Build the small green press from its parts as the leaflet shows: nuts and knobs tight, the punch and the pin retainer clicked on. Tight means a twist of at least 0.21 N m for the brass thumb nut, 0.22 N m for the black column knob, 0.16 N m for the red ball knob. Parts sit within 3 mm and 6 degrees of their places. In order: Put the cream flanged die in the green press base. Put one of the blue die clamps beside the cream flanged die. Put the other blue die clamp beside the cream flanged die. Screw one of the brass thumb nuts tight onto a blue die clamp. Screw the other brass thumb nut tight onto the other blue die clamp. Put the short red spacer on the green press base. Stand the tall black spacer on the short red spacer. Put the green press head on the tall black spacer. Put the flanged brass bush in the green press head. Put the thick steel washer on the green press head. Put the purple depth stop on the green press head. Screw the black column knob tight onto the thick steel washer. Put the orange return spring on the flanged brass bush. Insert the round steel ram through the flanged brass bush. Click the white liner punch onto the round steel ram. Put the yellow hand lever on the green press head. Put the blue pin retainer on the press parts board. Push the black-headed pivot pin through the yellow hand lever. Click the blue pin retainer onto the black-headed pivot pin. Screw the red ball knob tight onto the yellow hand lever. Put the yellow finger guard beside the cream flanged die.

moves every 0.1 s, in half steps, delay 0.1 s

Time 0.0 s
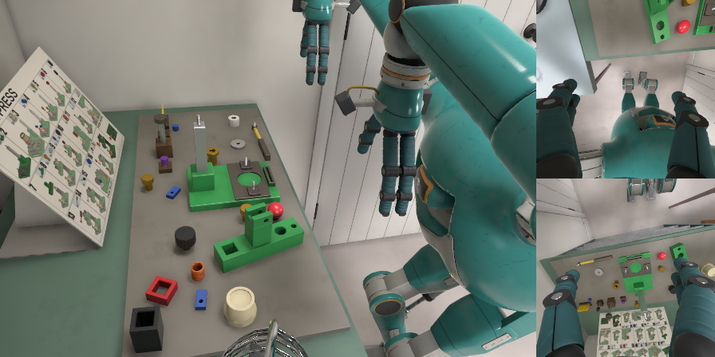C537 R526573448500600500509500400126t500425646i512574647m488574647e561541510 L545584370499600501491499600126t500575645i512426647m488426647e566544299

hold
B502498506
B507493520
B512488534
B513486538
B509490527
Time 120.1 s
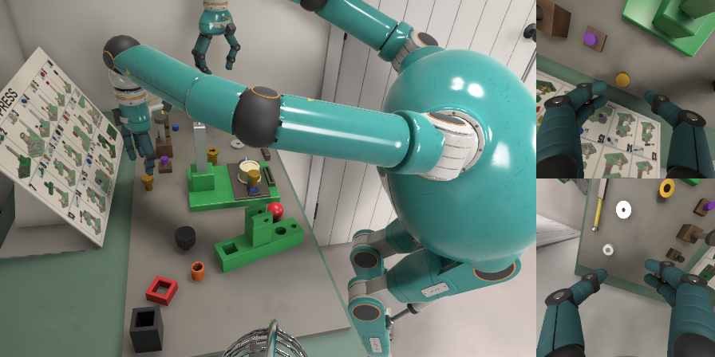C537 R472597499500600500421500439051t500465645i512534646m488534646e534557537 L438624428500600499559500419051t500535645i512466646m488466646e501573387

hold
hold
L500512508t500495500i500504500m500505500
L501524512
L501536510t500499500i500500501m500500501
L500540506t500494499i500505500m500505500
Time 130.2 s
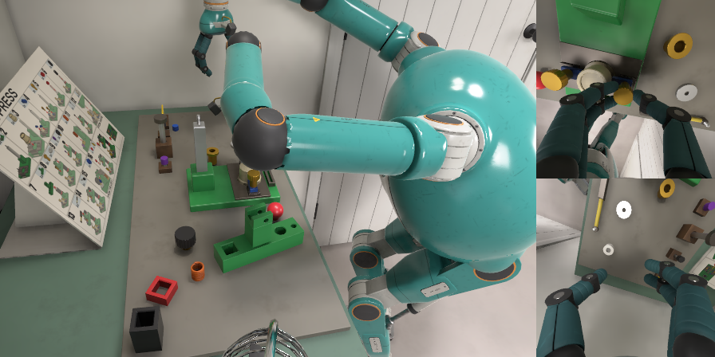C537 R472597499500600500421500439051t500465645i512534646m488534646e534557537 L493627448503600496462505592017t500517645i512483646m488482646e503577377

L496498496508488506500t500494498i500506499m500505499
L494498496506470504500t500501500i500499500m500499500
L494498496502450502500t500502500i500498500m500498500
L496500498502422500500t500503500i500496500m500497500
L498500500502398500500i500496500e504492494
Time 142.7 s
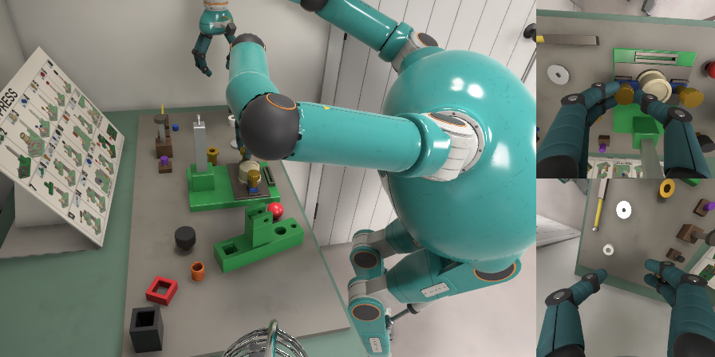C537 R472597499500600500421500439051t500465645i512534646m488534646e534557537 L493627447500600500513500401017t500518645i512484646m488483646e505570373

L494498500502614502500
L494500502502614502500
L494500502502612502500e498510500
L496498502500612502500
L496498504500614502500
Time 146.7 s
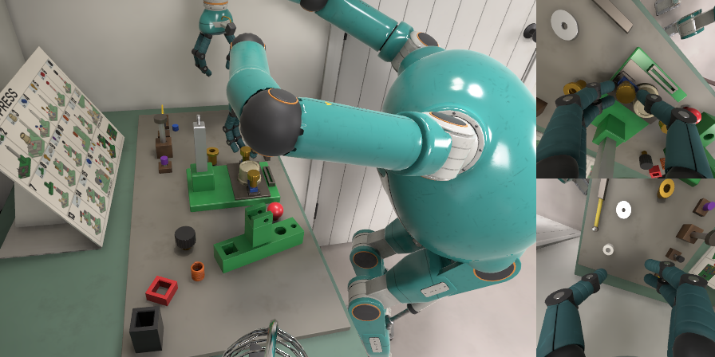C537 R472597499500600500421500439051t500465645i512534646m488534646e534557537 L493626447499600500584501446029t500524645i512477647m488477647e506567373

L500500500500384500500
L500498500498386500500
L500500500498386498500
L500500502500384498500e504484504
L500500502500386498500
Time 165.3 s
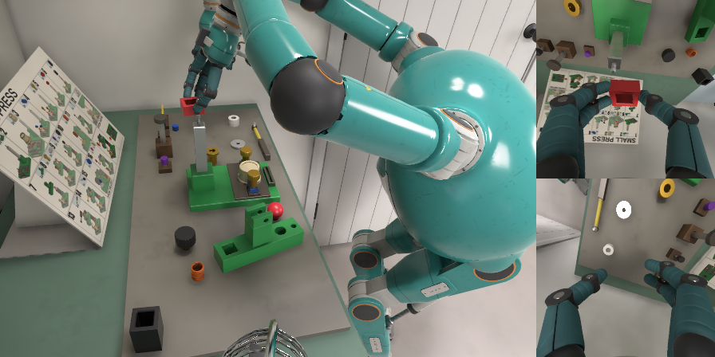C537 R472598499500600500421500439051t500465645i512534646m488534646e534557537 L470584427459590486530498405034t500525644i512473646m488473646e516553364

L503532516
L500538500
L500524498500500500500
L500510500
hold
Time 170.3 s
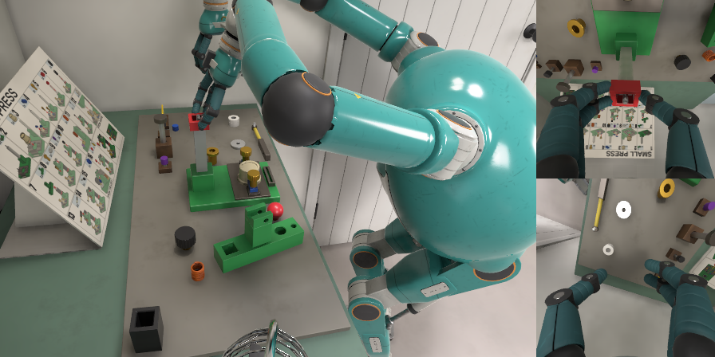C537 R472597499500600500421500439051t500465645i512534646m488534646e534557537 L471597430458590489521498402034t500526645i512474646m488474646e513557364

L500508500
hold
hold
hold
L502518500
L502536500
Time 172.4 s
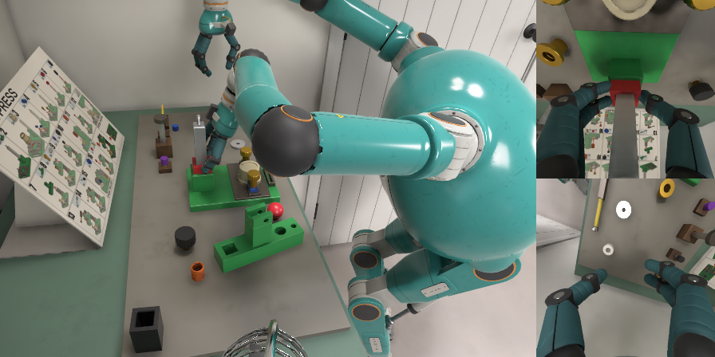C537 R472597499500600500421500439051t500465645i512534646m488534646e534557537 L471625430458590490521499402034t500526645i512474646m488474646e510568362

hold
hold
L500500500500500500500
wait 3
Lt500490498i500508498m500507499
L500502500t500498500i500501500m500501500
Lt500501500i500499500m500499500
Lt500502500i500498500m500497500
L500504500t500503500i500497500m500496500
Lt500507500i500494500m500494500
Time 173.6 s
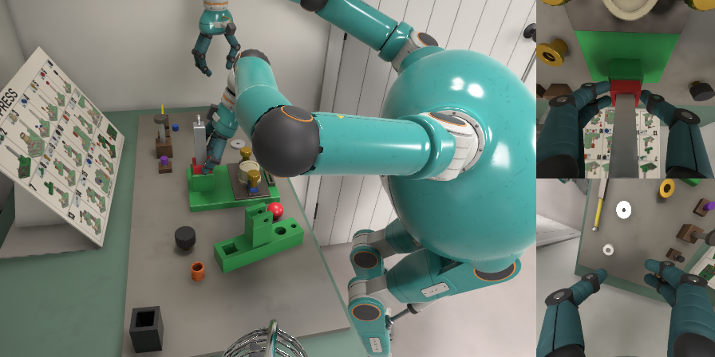C537 R472597499500600500421500439051t500465645i512534646m488534646e534557537 L471625430457590490521499402038t500528645i512472646m488472646e510568362

L500500500t500512500i500488500m500489500
Lt500511500i500490501
hold
hold
hold
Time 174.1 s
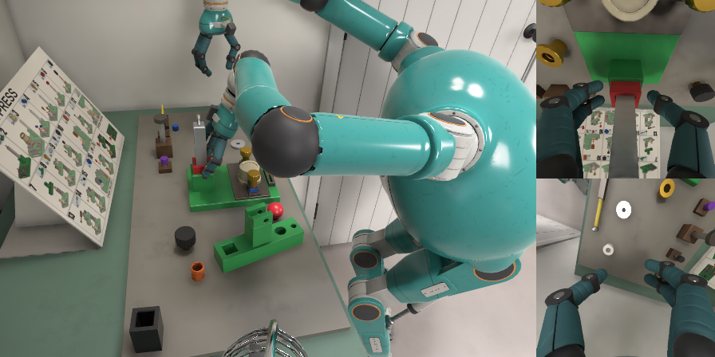C537 R472597499500600500421500439051t500465645i512534646m488534646e534557537 L471625430458590490521499402061t500540645i512461646m488462646e510568362

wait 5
L500494500
L500476500
L500450500
L500420500
L500396500
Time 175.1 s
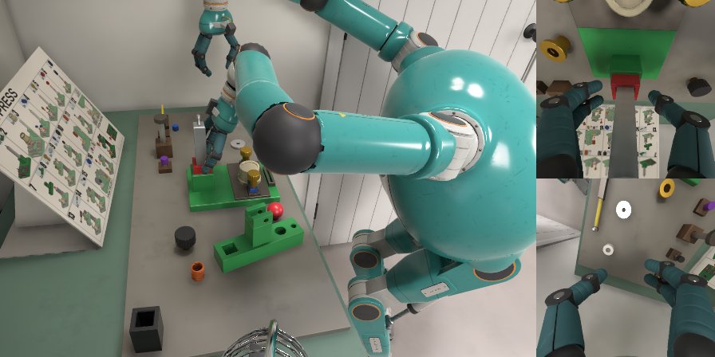C537 R472597499500600500421500439051t500465645i512534646m488534646e534557537 L471620430457590490521499402063t500541645i512460647m488461646e511567362

L498382498e515452509
L497380490500500498500e518452505
L494384470500500496500e522460495
L491406440502500492500
L487450409501502488500
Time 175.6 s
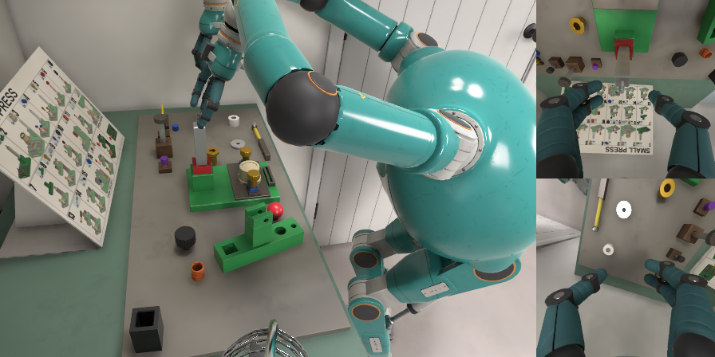C537 R472597499500600500421500439051t500465645i512534646m488534646e534557537 L471590427459591490521499402063t500541645i512460647m488461646e515556363

L486494387501502486500
L485526381501500486500
L486542385503500486500
L486548387503502484500e547524437
L486548385501502484500
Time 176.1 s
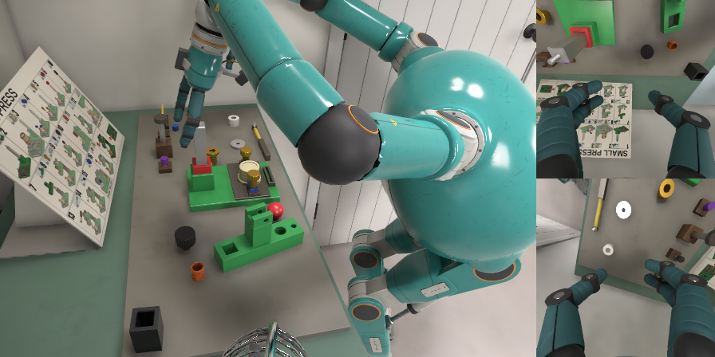C537 R472597499500600500421500439051t500465645i512534646m488534646e534557537 L468588399471595493520499402063t500541645i512460647m488461646e525560346

L486548385501502486500
L486550385501500486500
L486548387501500484500
L486548387501502484500
L484548385501502486500
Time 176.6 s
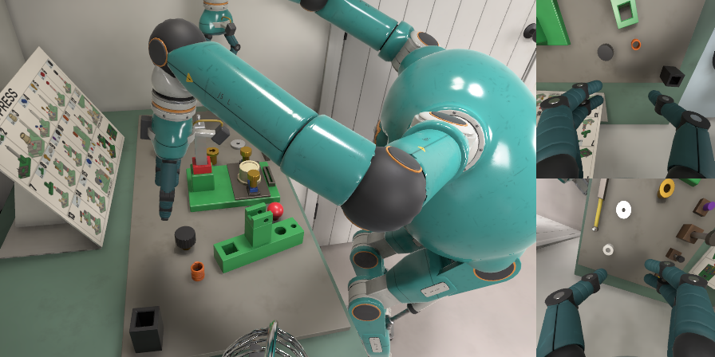C537 R472597499500600500421500439051t500465645i512534646m488534646e534557537 L465602368486599496518499402063t500541645i512460647m488461646e536566334

L486546387501502486500
L486544395501502486500
L489542412499500490500
L493540444500500494500
L496536472
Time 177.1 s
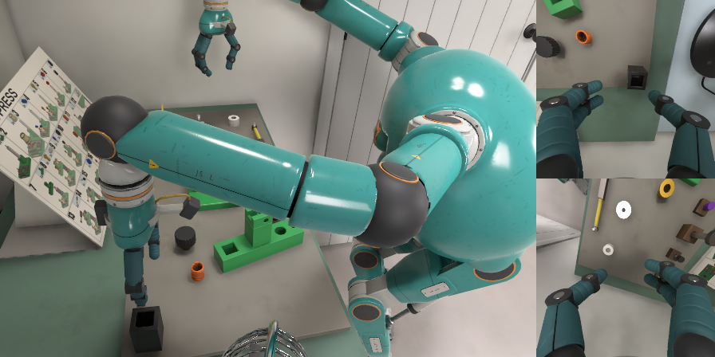C537 R472597499500600500421500439051t500465645i512534646m488534646e534557537 L462614340499600499516499401063t500541645i512460647m488461646e536569333

L497526490
L500516498498500500500
hold
L500502500
hold
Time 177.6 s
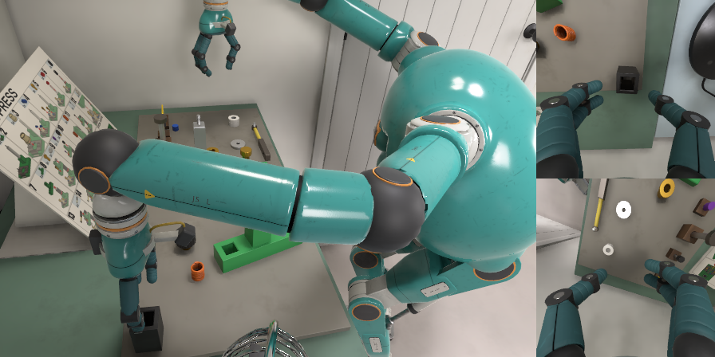C537 R472597499500600500421500439051t500465645i512534646m488534646e534557537 L461620336500600498516498401063t500541645i512460647m488461646e536571333

hold
hold
L500518500t500499500
L502538498t500495500i500504500m500504500
L502548498500500498500t500497500i500503500m500503500e504504498
L500546500t500495500i500504500m500504500
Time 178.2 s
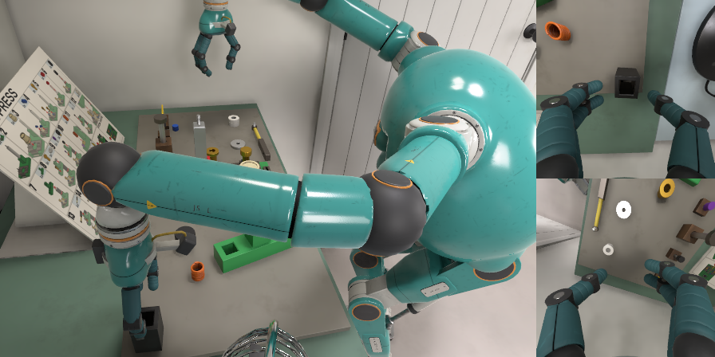C537 R472597499500600500421500439051t500465645i512534646m488534646e534557537 L461625336500600498516498401059t500539645i512462647m488462646e536572332

L498534502t500489499i500509499m500509500
L500522500t500497500i500503500m500502500
L502510500t500501500i500501500
Li500497500
L500500500i500498500
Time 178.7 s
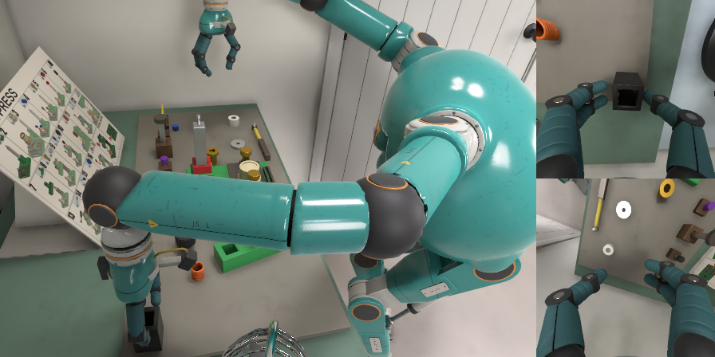C537 R472597499500600500421500439051t500465645i512534646m488534646e534557537 L461632336501600498516498401050t500534645i512467646m488466646e536572332

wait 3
Lt500496500i500505500m500505500
hold
Lt500495500
Lt500496500i500505500m500505500
Lt500496500i500505500m500505500
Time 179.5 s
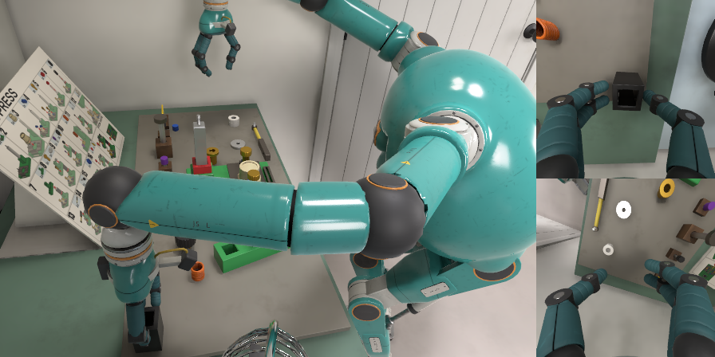C537 R472597499500600500421500439051t500465645i512534646m488534646e534557537 L461632336501600498516498401045t500532645i512469646m488470646e536573332

Lt500496500i500505500
Lt500501500i500505500m500504500
Li500505500m500504500
Lt500499500i500501500m500499500
Lt500491498i500503499m500503499
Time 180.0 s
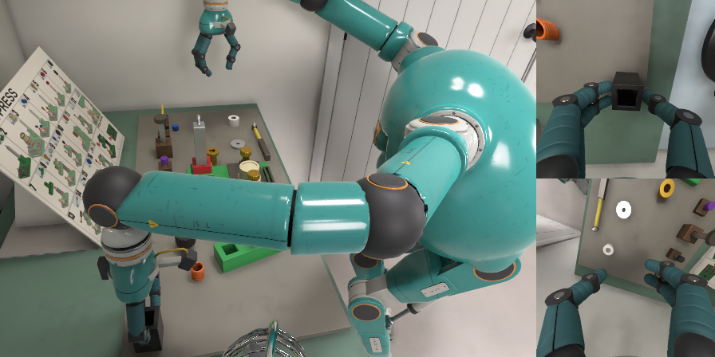C537 R472597499500600500421500439051t500465645i512534646m488534646e534557537 L461632336501600498516498401038t500531645i512475647m488475646e536573332

Lt500484496i500507498m500508498
Lt500481494i500512496m500513496
L500490502t500483495i500513496
L500472506i500514496m500514496
L501456526502498500500
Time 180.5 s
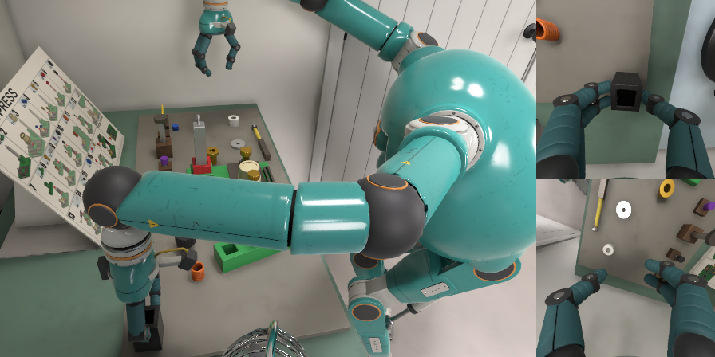C537 R472597499500600500421500439051t500465645i512534646m488534646e534557537 L461631336501600498516498401034t500527645i512475646m488475646e536572332

L505448562
L509442592500498500500
L510440606500498500500e489482515
L510438610e481482521
L510438610502498500500e471482528
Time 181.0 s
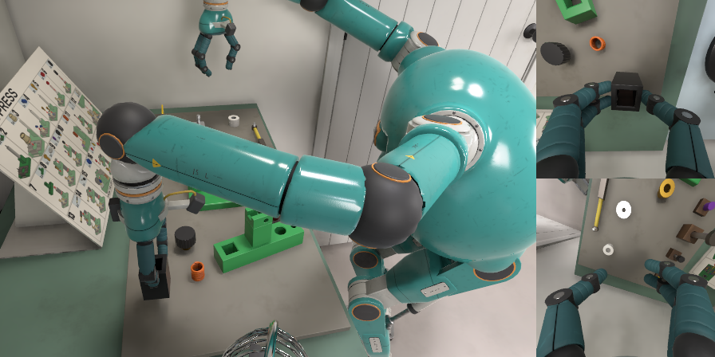C537 R472597499500600500421500439051t500465645i512534646m488534646e534557537 L463618354500600499518499402034t500527645i512475646m488475646e535569334

L510438608e466482534
L510438610502496498500e462476542
L510438610e459478548
L510438610500498500500e459476554
L510438610500498500500e459474560
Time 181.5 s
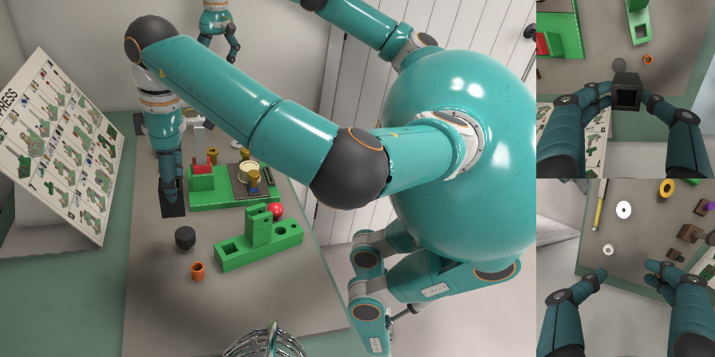C537 R472597499500600500421500439051t500465645i512534646m488534646e534557537 L465601383500600499520499402034t500527645i512475646m488475646e525564344

L510438610502498500500e462470566
L508438610502498500500e468460574
L510440610e474454580
L510440606500498500500e479456583
L509444600502496500500e481464583
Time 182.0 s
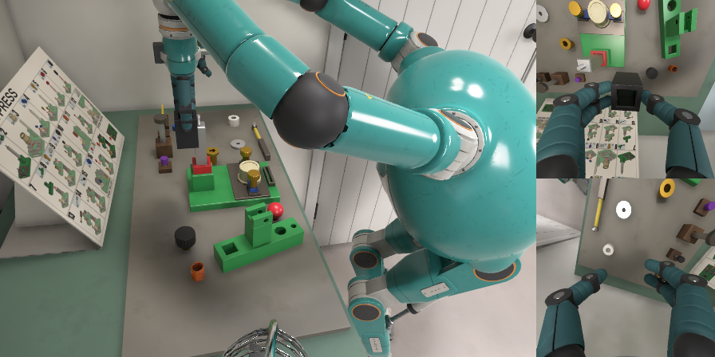C537 R472597499500600500421500439051t500465645i512534646m488534646e534557537 L468584413500600499522499402034t500527645i512475646m488475646e516554362

L506464578e486476567
L503496550
L501518524
L500522508
L502514500
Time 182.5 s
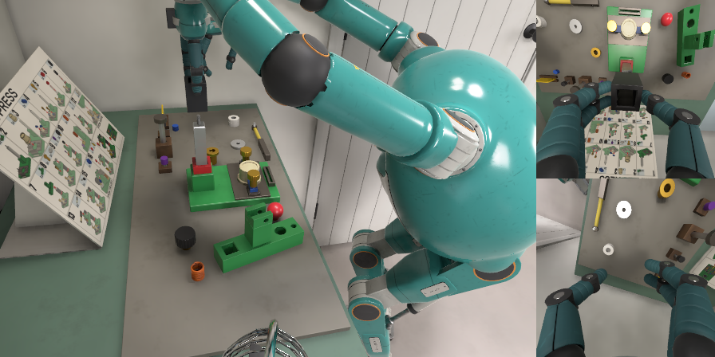C537 R472597499500600500421500439051t500465645i512534646m488534646e534557537 L469578430500600500524500403034t500527645i512475646m488475646e512550376

L500506498
hold
hold
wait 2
L502500500
L504502498
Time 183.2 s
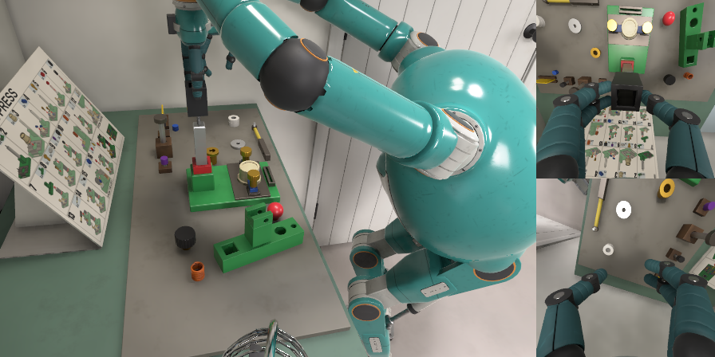C537 R472597499500600500421500439051t500465645i512534646m488534646e534557537 L469580430500600500524500403034t500527645i512475646m488475646e512550375

L504504498500498500500
L502506498
L500508500
L500510500
L500510500
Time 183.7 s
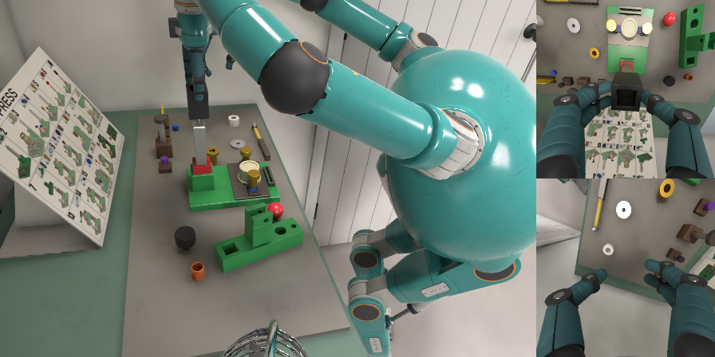C537 R472597499500600500421500439051t500465645i512534646m488534646e534557537 L470582430500600500524500403034t500527645i512475646m488475646e512551374

L500510500
L500510500
L500510500
L500510500
L500510500
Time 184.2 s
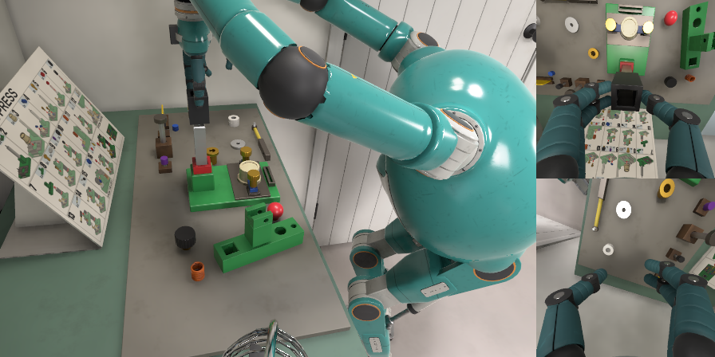C537 R472597499500600500421500439051t500465645i512534646m488534646e534557537 L470584430500600500524500403034t500527645i512475646m488475646e512552373

L500510500
L500510500
L500508500
L500506500
L500506500
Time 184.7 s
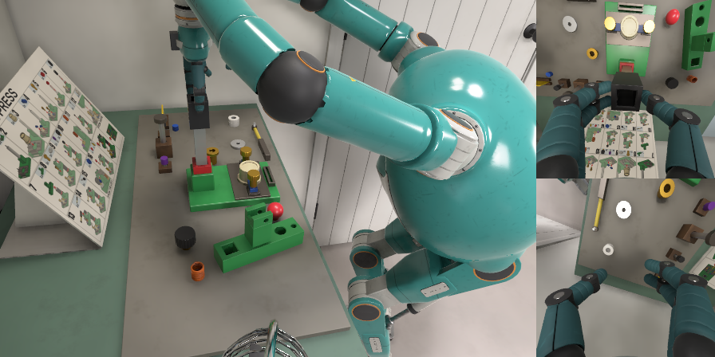C537 R472597499500600500421500439051t500465645i512534646m488534646e534557537 L470587430500600500524500403034t500527645i512475646m488475646e512554372

L500506500
L500506500
L500508500
L500508500
hold
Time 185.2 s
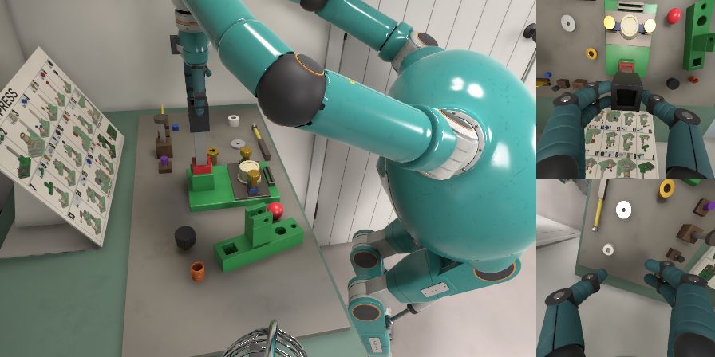C537 R472597499500600500421500439051t500465645i512534646m488534646e534557537 L470589430500600500524500403034t500527645i512475646m488475646e511554372

hold
hold
L502516500
L502532500
L500542500
L500546500e499512488
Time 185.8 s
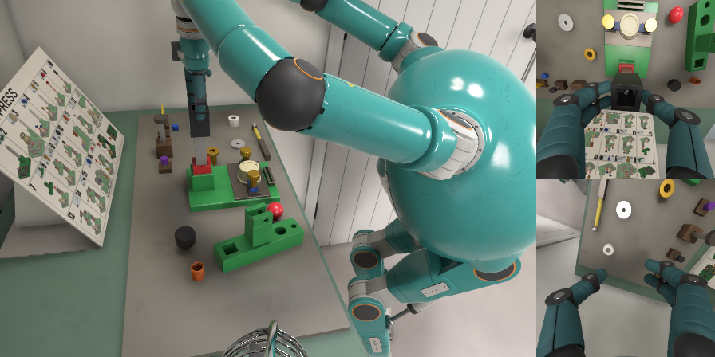C537 R472597499500600500421500439051t500465645i512534646m488534646e534557537 L470593430500600500524500403034t500527645i512475646m488475646e511556371

L502548500e499512488
L502548500e499514488
L500544500
L500536500
L502524500
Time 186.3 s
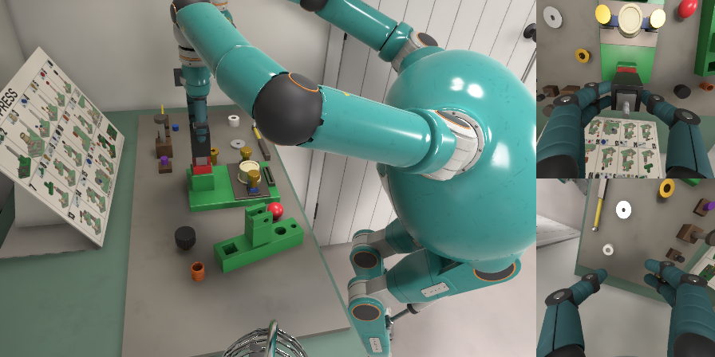C537 R472598499500600500421500439051t500465645i512534646m488534646e534557537 L470605430500600500524500403034t500527645i512476646m488475646e511560368

L502514500
L500508500
L500508500
L502508500
L502506500
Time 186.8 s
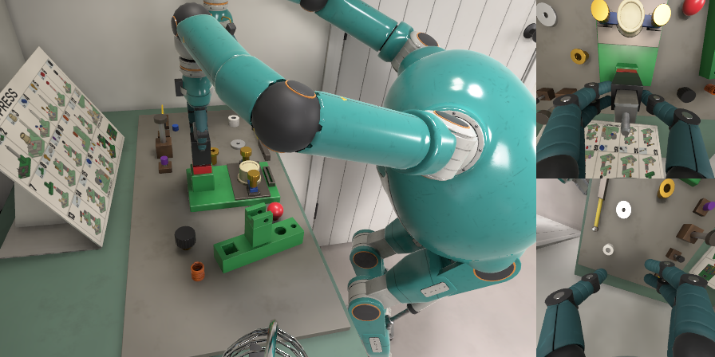C537 R472597499500600500421500439051t500465645i512534646m488534646e534557537 L470610430500600500524500403034t500527645i512476646m488475646e510562367

L500504500
L500504500
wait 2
Lt500488497i500511497m500510498
Lt500496499i500504499m500503499
Lt500501500i500499500m500499500
Lt500502500i500498500m500498500
Lt500503500i500497500m500497500
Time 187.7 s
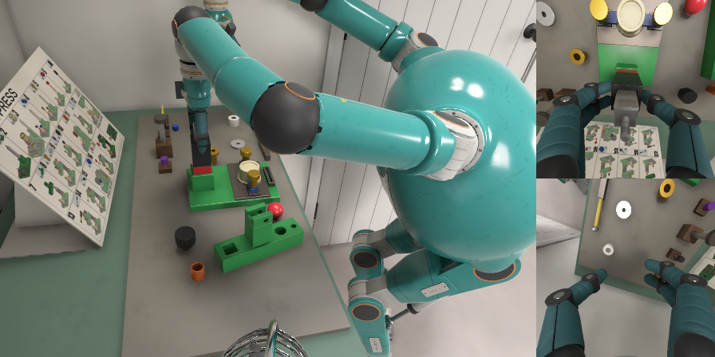C537 R472597499500600500421500439051t500465645i512534646m488534646e534557537 L470611430500600500524500403037t500529645i512474647m488474646e510562367

Lt500504500i500496500m500496500
Lt500510500i500489500m500490500
Lt500508500
hold
hold
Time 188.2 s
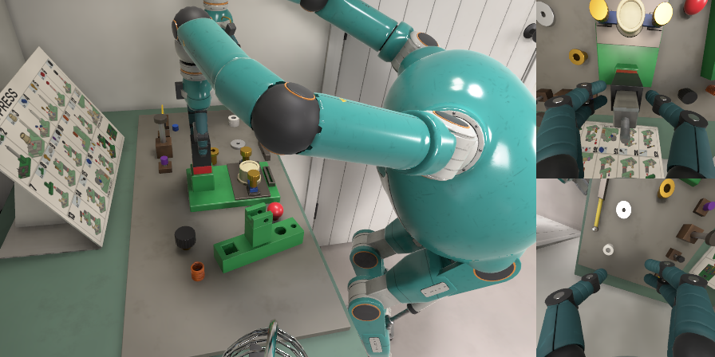C537 R472597499500600500421500439051t500465645i512534646m488534646e534557537 L470611430500600500524500403056t500538645i512464647m488465646e510562367

hold
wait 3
L500496500
L500482500
L500462502
L500432502
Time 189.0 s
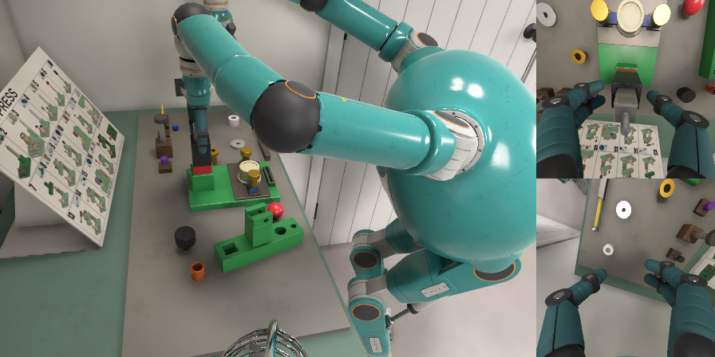C537 R472597499500600500421500439051t500465645i512534646m488534646e534557537 L470608430500600500524500403058t500538645i512463647m488463646e510562367

L502410498498500500500
L515406479498498500500e518460501
L532424458498494500500e529464474
L548470431498488500500
L561516415500486500500
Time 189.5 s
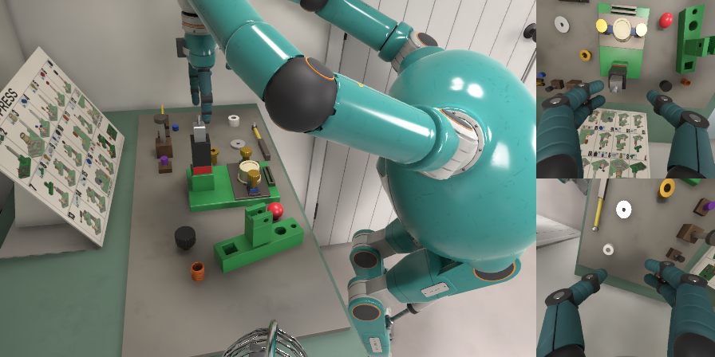C537 R472597499500600500421500439051t500465645i512534646m488534646e534557537 L474588424499600499527499404058t500539645i512463647m488463646e514554367

L565540406500484498500
L567544406500484498500
L567544408500484498500
L565542410500486500500
L562540417498486498500
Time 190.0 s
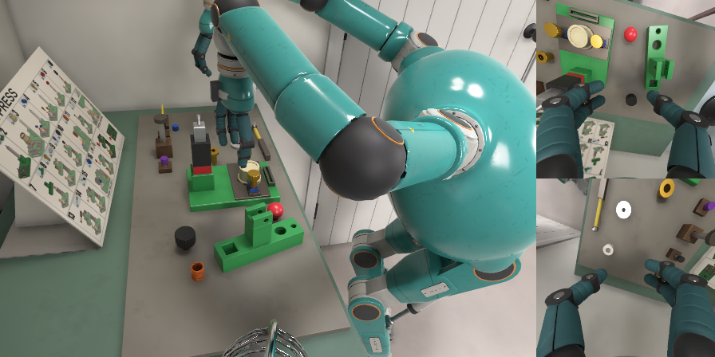C537 R472597499500600500421500439051t500465645i512534646m488534646e534557537 L492598399499600499541500409058t500539645i512463647m488463646e530560341

L554538427498488498500
L535536450500492498500
L519534473
L507528490500498498500
L500520498
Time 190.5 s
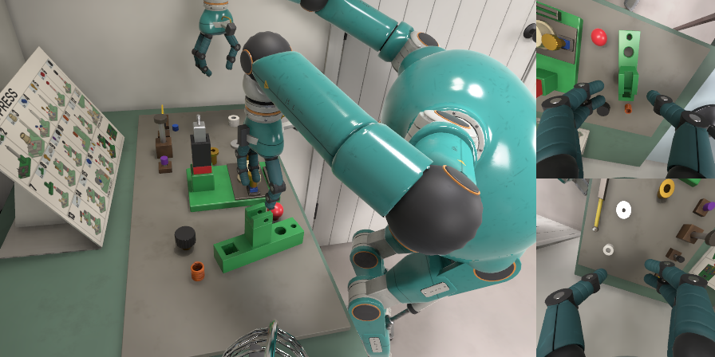C537 R472597499500600500421500439051t500465645i512534646m488534646e534557537 L502608385500600499548499412058t500539645i512463647m488463646e547566328

hold
hold
L500500500
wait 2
L500514500t500495500i500505500m500504500
L500532498
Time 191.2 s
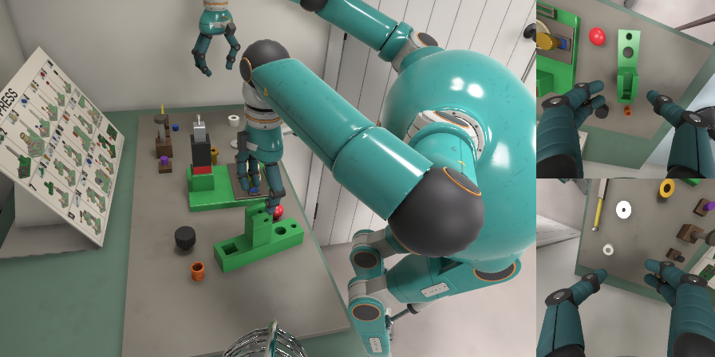C537 R472597499500600500421500439051t500465645i512534646m488534646e534557537 L502610385500600499548499412058t500538645i512463647m488463646e548566328

L500544496t500499500i500501500m500501500
L500548498500498502500t500495500i500504500m500504500
L500544500t500500501i500501500m500500501
L500538500t500494500i500505500m500504500
L500526500t500501500i500501500m500501500
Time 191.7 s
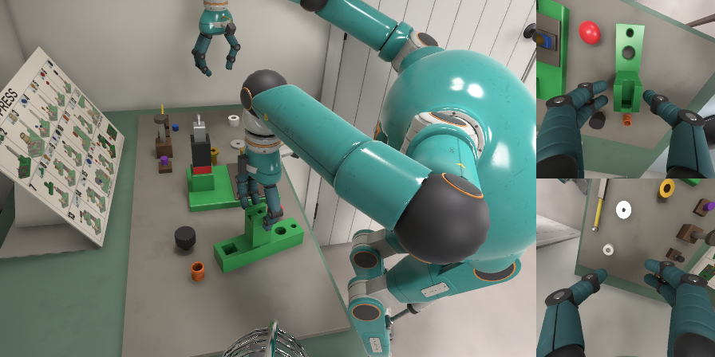C537 R472597499500600500421500439051t500465645i512534646m488534646e534557537 L502622385500600499549499413049t500533645i512467647m488467647e549567326

L500516498
Lt500502500i500499500m500499500
L500502500
Li500499500
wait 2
Lt500495500i500505500m500505500
hold
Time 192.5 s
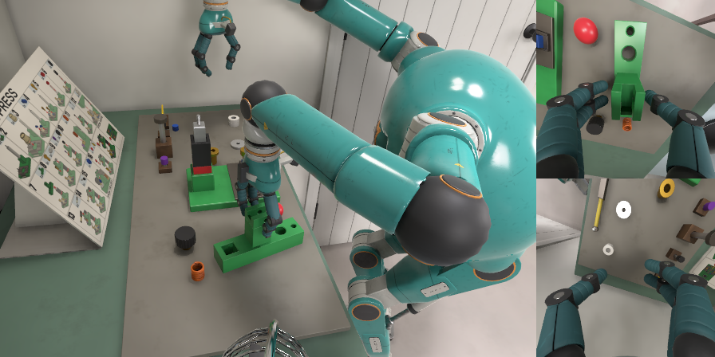C537 R472597499500600500421500439051t500465645i512534646m488534646e534557537 L502625385499600499549500413048t500534645i512468647m488468646e549568326

Li500505500m500505500
Lt500495500i500505500m500505500
Lt500495500i500505500m500505500
Li500505500m500505500
Lt500501500i500505500m500505500
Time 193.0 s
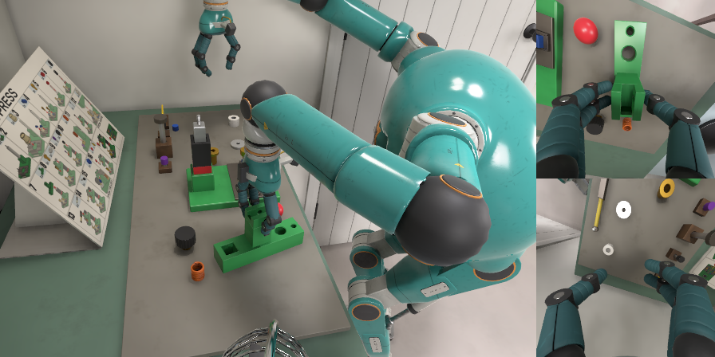C537 R472597499500600500421500439051t500465645i512534646m488534646e534557537 L502625385499600499549500413035t500527645i512475647m488475646e549568326

Li500502500m500505500
Lt500488497i500508498m500507498
Lt500475491i500515494m500515494
Lt500467485i500522491m500521491
Lt500469486i500522491m500522491
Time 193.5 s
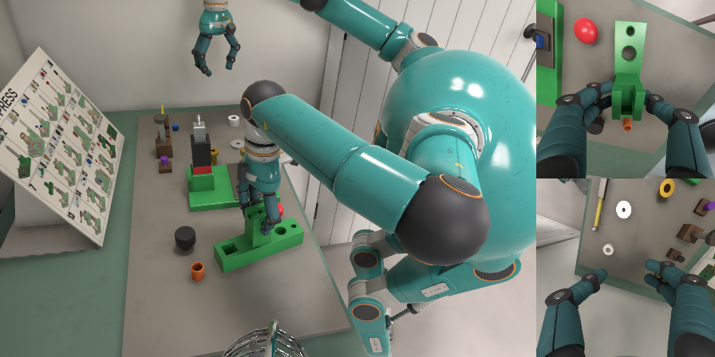C537 R472597499500600500421500439051t500465645i512534646m488534646e534557537 L502625385499600499549500413031t500526645i512478646m488478646e549568326

L500490502t500469486i500523491m500523491
L498472504
L493450518500504500500
L484432541500508500500
L477414563500510500500e436472544
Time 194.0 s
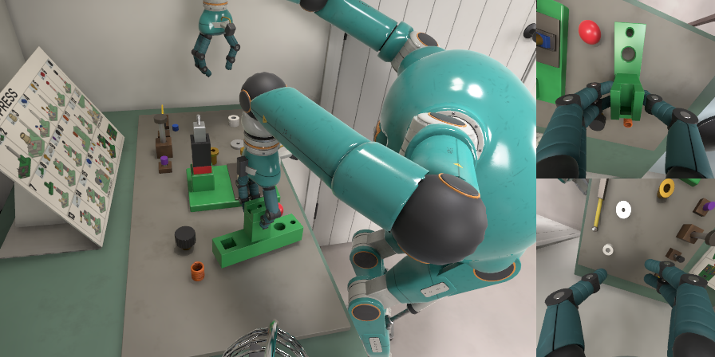C537 R472597499500600500421500439051t500465645i512534646m488534646e534557537 L501620386500600499548499412029t500525645i512478646m488478646e548567327

L472408574500510498500e429464556
L470408578500512500500e429462564
L470412578500512500500e434464570
L472410580500512500500e440462575
L472410580500512500500e448458581
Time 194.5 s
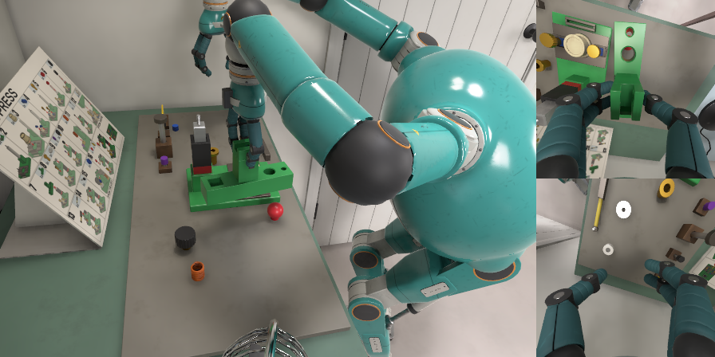C537 R472597499500600500421500439051t500465645i512534646m488534646e534557537 L494598405500600499539499408029t500525645i512478646m488478646e530559342

L472410580500514500500e457456584
L472410578500514500500e461458590
L472414574500512500500e471460590
L474422568500510500500e479464587
L481448553500508500500e488476567
